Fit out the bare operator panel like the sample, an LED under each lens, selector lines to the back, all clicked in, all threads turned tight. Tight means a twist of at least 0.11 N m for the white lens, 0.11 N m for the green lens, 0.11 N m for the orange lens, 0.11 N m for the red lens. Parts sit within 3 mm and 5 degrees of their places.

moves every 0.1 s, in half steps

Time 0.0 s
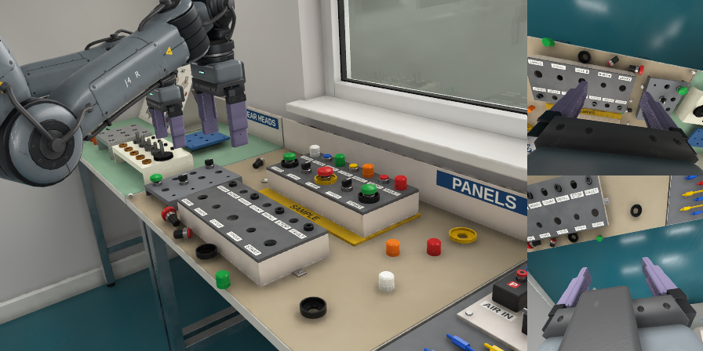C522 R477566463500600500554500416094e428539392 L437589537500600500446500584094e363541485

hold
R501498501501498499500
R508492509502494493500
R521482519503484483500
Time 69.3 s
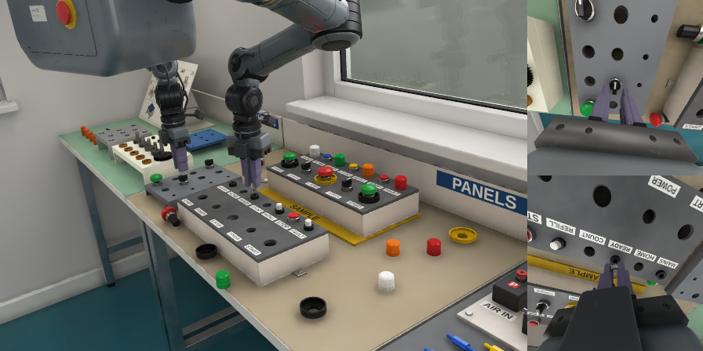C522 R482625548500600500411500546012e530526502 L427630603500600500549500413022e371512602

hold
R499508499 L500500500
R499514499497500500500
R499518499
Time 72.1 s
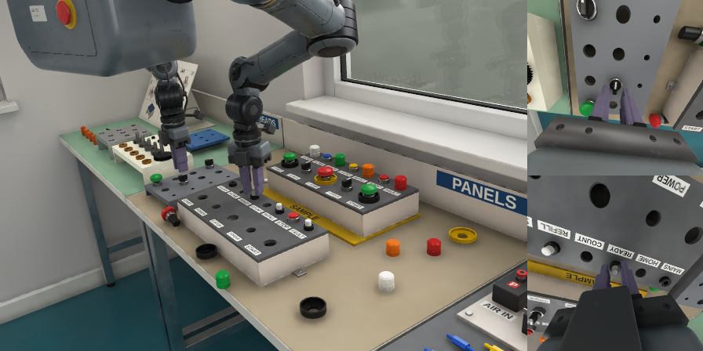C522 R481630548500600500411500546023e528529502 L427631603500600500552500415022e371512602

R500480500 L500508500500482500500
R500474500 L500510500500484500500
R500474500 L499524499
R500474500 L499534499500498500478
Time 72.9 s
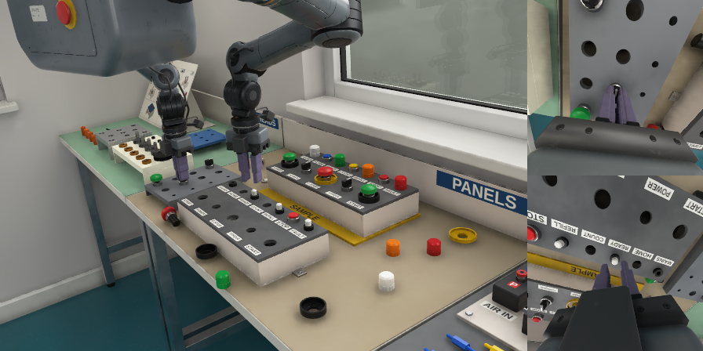C522 R481622548500600500411500546023e531525502 L427638603500600500560500420008e374516602

hold
hold
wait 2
R520500489 L500478500
R543500476e539488477 L500452500
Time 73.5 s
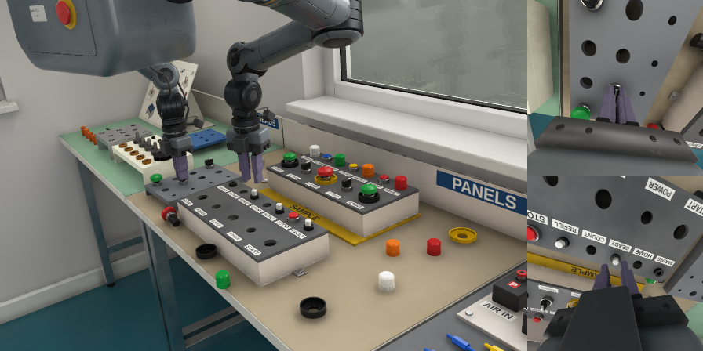C522 R481622548500600500411500546023e532525501 L427637603500600500560500420008e373515602

R564498463 L501436499
R576498455 L504426493e477462502
R586498451 L516422473e490464504
R589498451 L528426451499502501500
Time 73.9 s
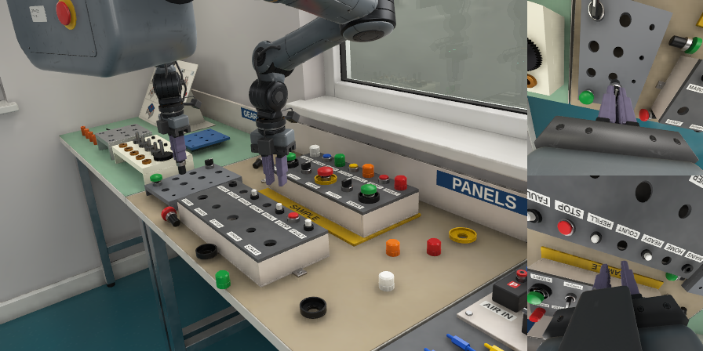C522 R499622538500600500411500546023e545522491 L428620600500600500560500420008e368507602

R589498448 L537438432
R589498448 L543452420500502500500
R590498447 L546464415
R589498448 L549472412
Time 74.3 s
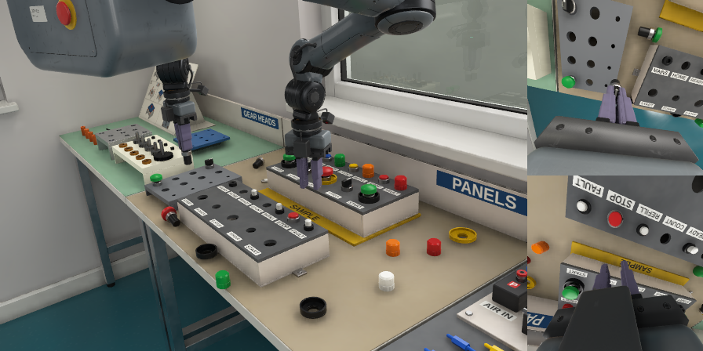C522 R518621526500600500411500546023e557518475 L437609584500600500559500419008e375507604

R586500451 L550480411499502501500
R580504454 L549484409e593514508
R567506460 L550488408499502499500e606500504
R550506471 L550492408e619492497
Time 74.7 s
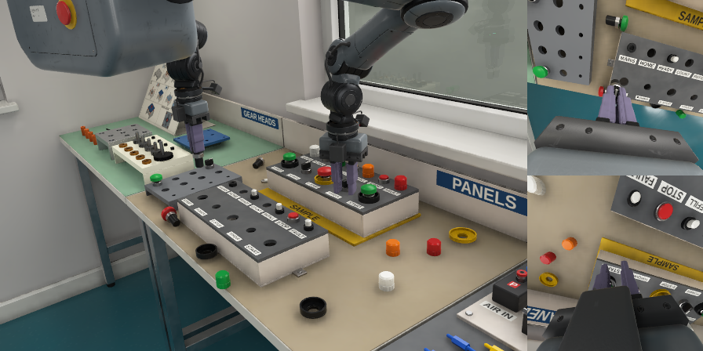C522 R536622516500600500411500546023e564514460 L448605564500600500558500418008e395509606

R526502486 L550496411500502500500e630486489
R509500497 L550500411e628498475
L547504411500502500500e624504462
L546510409e621500453
